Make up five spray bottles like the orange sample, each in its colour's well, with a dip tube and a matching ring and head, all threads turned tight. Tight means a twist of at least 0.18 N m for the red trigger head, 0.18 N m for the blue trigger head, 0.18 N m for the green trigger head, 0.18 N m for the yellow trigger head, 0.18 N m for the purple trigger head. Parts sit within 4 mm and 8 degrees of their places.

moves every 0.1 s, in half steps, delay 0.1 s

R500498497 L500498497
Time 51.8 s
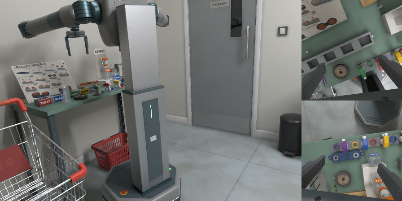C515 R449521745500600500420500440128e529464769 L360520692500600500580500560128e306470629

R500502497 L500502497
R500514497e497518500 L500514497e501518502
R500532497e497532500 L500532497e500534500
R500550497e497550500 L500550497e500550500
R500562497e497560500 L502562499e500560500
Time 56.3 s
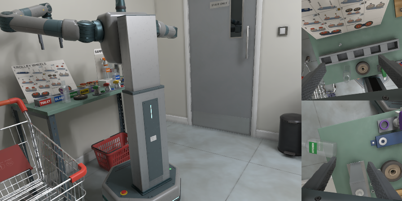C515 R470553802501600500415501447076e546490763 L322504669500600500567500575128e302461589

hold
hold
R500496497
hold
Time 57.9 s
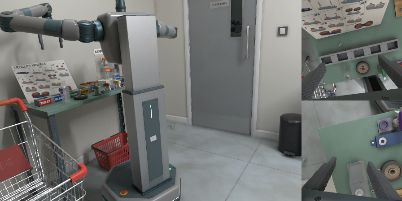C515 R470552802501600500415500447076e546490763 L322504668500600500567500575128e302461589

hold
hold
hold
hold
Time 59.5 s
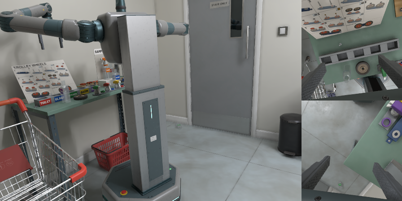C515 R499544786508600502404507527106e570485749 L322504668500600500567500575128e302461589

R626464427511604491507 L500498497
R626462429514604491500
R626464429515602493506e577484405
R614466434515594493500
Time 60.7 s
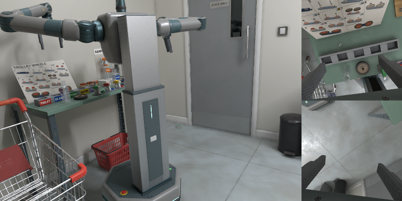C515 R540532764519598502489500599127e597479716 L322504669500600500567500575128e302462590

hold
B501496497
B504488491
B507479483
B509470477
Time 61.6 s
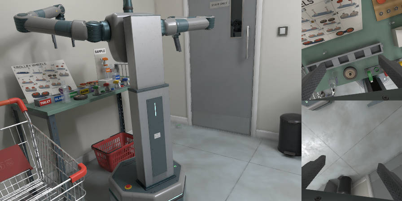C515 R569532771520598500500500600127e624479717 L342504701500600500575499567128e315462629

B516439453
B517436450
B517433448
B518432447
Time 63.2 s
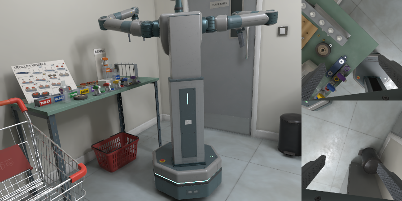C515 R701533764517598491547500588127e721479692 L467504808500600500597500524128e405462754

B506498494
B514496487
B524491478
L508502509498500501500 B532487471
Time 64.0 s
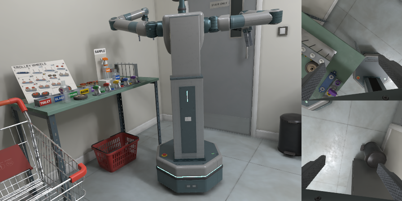C515 R720532764516598488559500580127e731479690 L496504842500600500600500509128e431462804

B557476445
L500498497 B559475444
B560474443
B560474442
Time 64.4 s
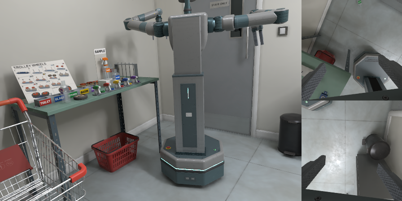C515 R742532760513598486572500570127e740479685 L533504875500600500600500493128e463461848

B559474444
B556476447
B551478451
B546481455
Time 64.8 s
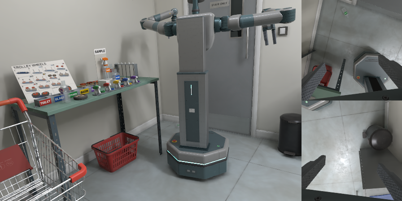C515 R763533754511598484582500557127e748479680 L576504901500600500597500476128e501461885

B540484462
B533487468
B526490476
B518493483
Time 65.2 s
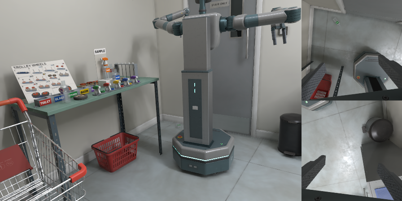C515 R776533747509598483588500547127e752479675 L606504914500600500594500466128e527461905

B509496492
hold
hold
hold
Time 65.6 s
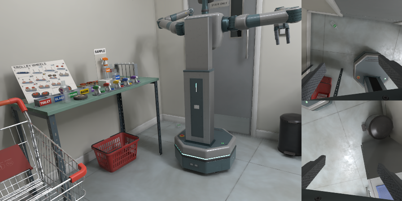C515 R778533745509598483589500545127e753479675 L612504916500600500593500464128e531461907

hold
hold
hold
hold
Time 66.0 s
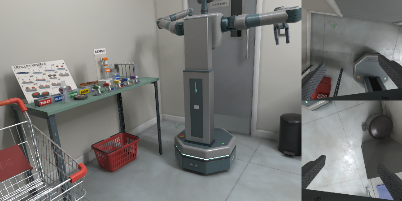C515 R778532746509598483589500546127e753479675 L612504916500600500593500464128e531461907

hold
hold
hold
hold
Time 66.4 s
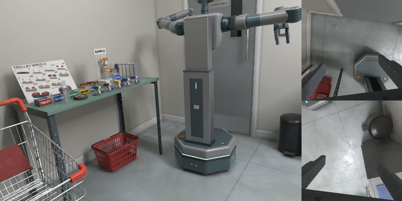C515 R778532745509598483589500545127e753479675 L612504916500600500593500464128e531461907

hold
R499500498
R496504498 L496504498
R496512498e503514503 L496512498e501514502
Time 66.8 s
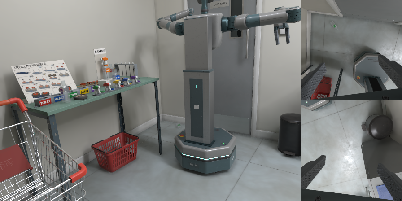C515 R778533746509598483589500546127e753479675 L612504916500600500593500464128e531461907

R497520500e503526503 L496522498e503524500
R499530498e503536503 L499532498e503534500
R499538498e503544503 L499538498e503542500
R499546498e503550503 L499546498e503550500
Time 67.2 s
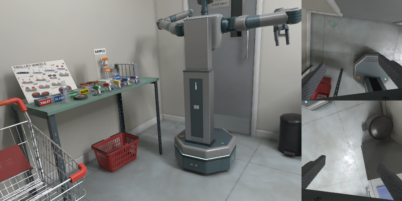C515 R778537746509598483589500546127e753483675 L612508916500600500593500464128e531466907

R497554500e503556503 L497554500e501558502
R497560500e501558502 L497562500e501562502
R497568500e501560502 L497568500e501566502
R499570498e501560502 L499570498e501566502
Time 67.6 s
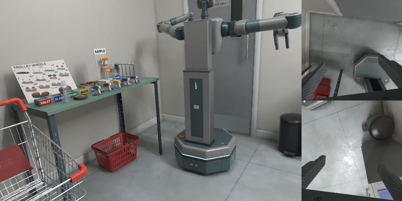C515 R778544746509598483589500545127e753490675 L612516916500600500593500464128e531473907

R499566498e501562502 L499568498e501564502
R497560497e501560502 L499562498e501560502
R499552498e501556502 L496554498e500556500
R496552498e503556503 L496552498e501556502
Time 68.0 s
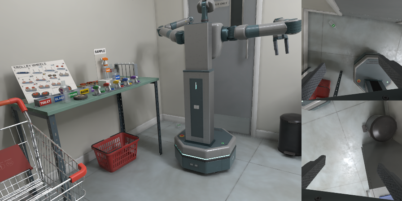C515 R778556746509598483589500546127e753502675 L612528916500600500593500464128e531485908

R497548500e503550503 L497548500e501552502
R497546500e503548503 L497548500e501550502
R499544498e503546503 L497544500e503546500
R499548498e501550502 L499548498e503550500
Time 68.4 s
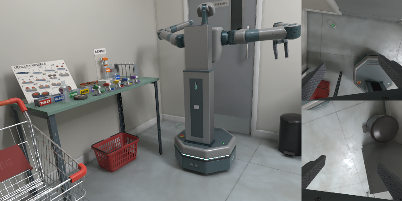C515 R778565746509598483589500545127e753510675 L612536916500600500593500464128e531494908

R499554498e501554502 L499554498e503554500
R497554500e503558503 L499556498e503558500
R497556500e503560503 L497558500e501560502
R497552500e503556503 L497552500e501554502
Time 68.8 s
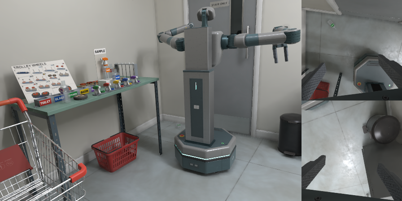C515 R778573746509598483589500545127e753519675 L612545916500600500593500464128e531502908

R499548498e503550503 L497548500e501550502
R499544498e503546503 L499544498e503546500
R499548498e501550502 L499550498e503552500
R497554500e501556502 L499556498e503556500
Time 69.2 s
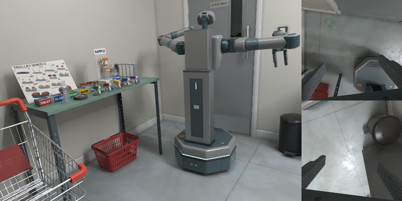C515 R778581746509598483589500546127e753527675 L612553916500600500593500464128e531510908

R497556500e503560503 L497556500e501560502
R497550500e503556503 L497552500e501554502
R499544498e503550503 L496546498e500548500
R499546498e501548502 L497546497e502548499
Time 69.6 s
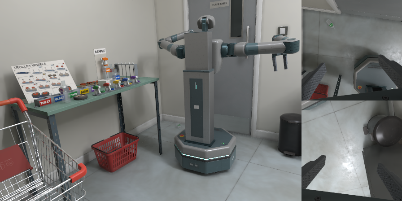C515 R778590746509598483589500545127e753536675 L612562916500600500593500464128e531519908

R499552498e501554502 L497550497e503554500
R499556498e503558503 L499556498e503558500
R499560498e501562502 L500562500e501562502
R497556500e503558503 L497558500e501560502
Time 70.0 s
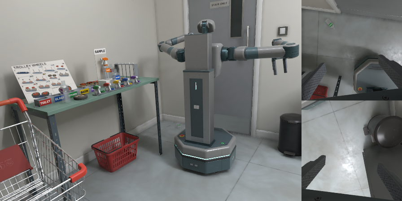C515 R778599745509598483589500545127e753544675 L612570916500600500593500464128e531528907

R497552500e503554503 L497554500e501556502
R497548500e503552503 L497548500e501552502
R499546498e501548502 L499546498e503548500
R499550498e501552502 L499550498e503552500
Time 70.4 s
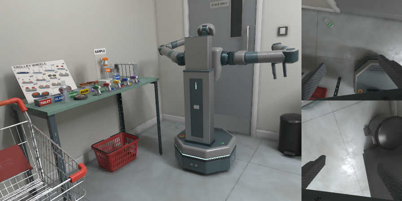C515 R778607746509598483589500545127e753553675 L612579916500600500593500464128e531537908

R499554498e501556502 L499554498e503556500
R499556498e503560503 L499558498e501560502
R499552498e503556503 L497554500e501556502
R498548501e503550503 L497548500e501550502
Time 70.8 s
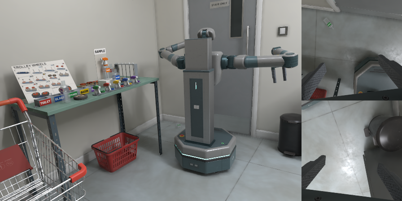C515 R778616745509598482589500545127e753562675 L612588916500600500593500464128e531545908

R497544500e503546503 L497544500e500546500
R497544500e503546503 L499544498e502546499
R499546498e503552503 L499548498e503550500
R499546498e503554503 L499548498e503552500
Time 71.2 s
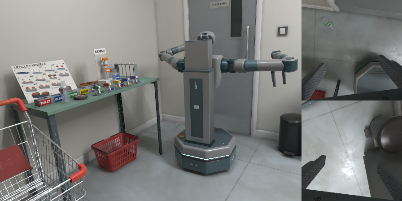C515 R778624746509598483589500546127e753569675 L612595916500600500593500464128e531553908

R500542500e503556503 L499544498e503550500
R498536501e503548503 L499536498e503542500
R497526500e503536503 L499526498e503532500
R499518498e503522503 L497516500e503520500
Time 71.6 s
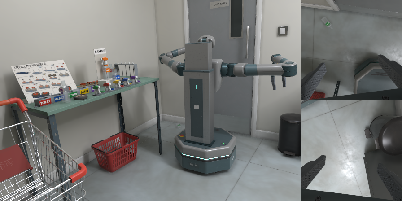C515 R778631746509598483589500546127e753577675 L612602916500600500593500464128e531560907

hold
R499504498 L497504500
hold
hold
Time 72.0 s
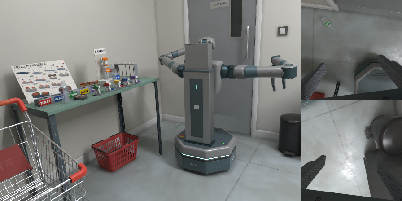C515 R778632745509598483589500546127e753579675 L612604916500600500593500464128e531561907

L499502498
R497504500 L499506498
R497512500e501514502 L499512498e501514502
R499522498e503526503 L499524498e501526502
R500534500e503538503 L499534498e501538502
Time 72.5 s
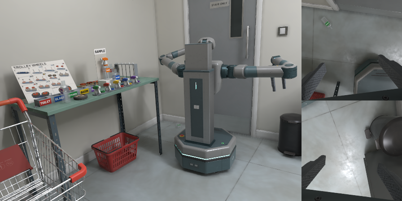C515 R778634745509598482589500545127e753580675 L612605916500600500593500464128e531563908

R500544500e501542502 L499546498e501546502
R500556500e500544500 L497556500e500552500
R499560498e500550500 L497560500e500558500
R499562498e500558500 L498562501e500562500
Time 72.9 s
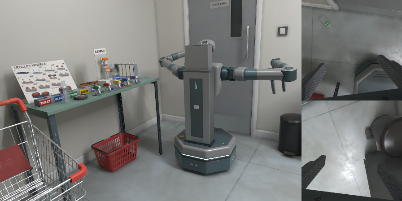C515 R778641745509598483589500545127e753587675 L612613916500600500593500464128e531571908

R497560500e501562502 L500562500e501562502
R497556500e501558502 L500556500e501558502
R497550500e503554503 L499552498e501554502
R499548498e501550502 L499548498e500550500
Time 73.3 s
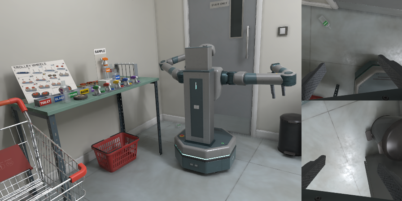C515 R778650746509598483589500545127e753594675 L612622916500600500593500464128e531578908

R499550498e501552502 L499550498e500552500
R500550500e501554502 L497550500e500554500
R500554500e501554502 L497554500e500556500
R500552500e501556502 L497554500e501556502
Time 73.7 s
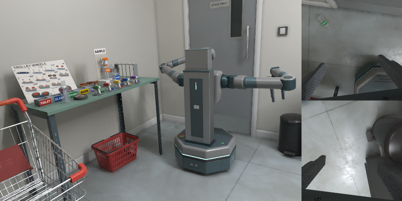C515 R778658745509598483589500545127e753603675 L612630916500600500593500464128e531586908

R499548498e501552502 L499550498e501552502
R499544498e501548502 L499546498e503548500
R497548500e501550502 L500548500e503550500
R497554500e501554502 L500554500e503554500
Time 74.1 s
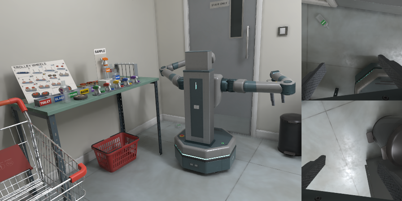C515 R778667745509598483589500546127e753613675 L612639916500600500593500464128e531597908

R500554500e501558502 L500554500e501556502
R500552500e501554502 L499552498e500554500
R500552500e501554502 L499554498e500556500
R499554498e501558502 L497556500e500558500
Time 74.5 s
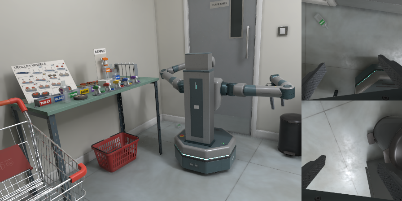C515 R778676746509598483589500546127e753622675 L612648916500600500593500464128e531605908

R499554498e501558502 L497556500e500558500
R499556498e501558502 L497556500e500558500
R497556500e501558502 L499556498e501558502
R498552501e501554502 L499552498e501554502
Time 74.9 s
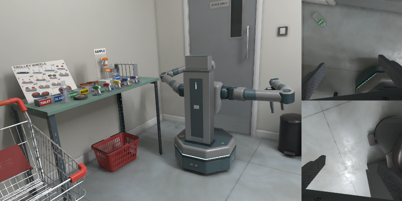C515 R778686745509598483589500545127e753631675 L612657916500600500593500464128e531615908

R500546500e501550502 L500548500e501550502
R500544500e501546502 L500546500e500548500
R499548498e501550502 L500548500e502550499
R499550498e501556502 L499550498e503554500
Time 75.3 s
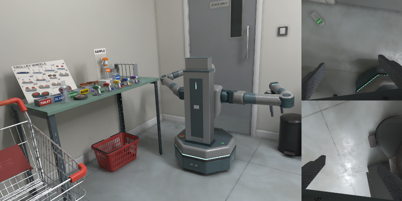C515 R778693745509598483589500546127e753639675 L612665916500600500593500464128e531623908

R499546498e503558503 L499546498e503554500
R500538500e503554503 L499538498e503548500
R498528501e503540503 L499528498e503534500
L499516498
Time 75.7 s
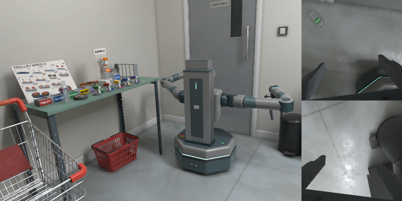C515 R778701745509598482589500545127e753648675 L612672916500600500593500464128e531630908

hold
hold
L498502501
hold
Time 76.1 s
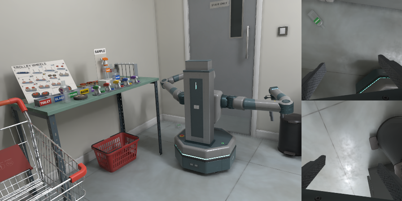C515 R778702746509598483589500545127e754649676 L612674916500600500593500464128e531631908

hold
hold
L495512504503498500500
L489528512503496500496
L480558527508492501500
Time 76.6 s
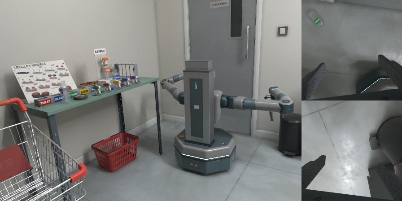C515 R778702746509598483589500546127e754649676 L612675916500600500593500464125e531631908

L474584540511488501497
L464612553517486502500
L459628560520484502496
L456638565521482501500e453558484
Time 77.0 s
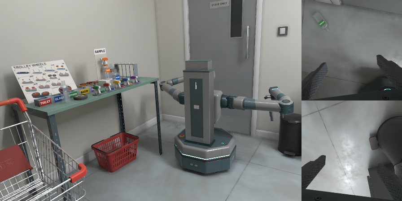C515 R778702746509598483589500546127e754649676 L607691924498600508596504471117e525640906

L454642567521480501497e458552483
L452642568521480501500
L452644568523480499496
L452642568523482499500
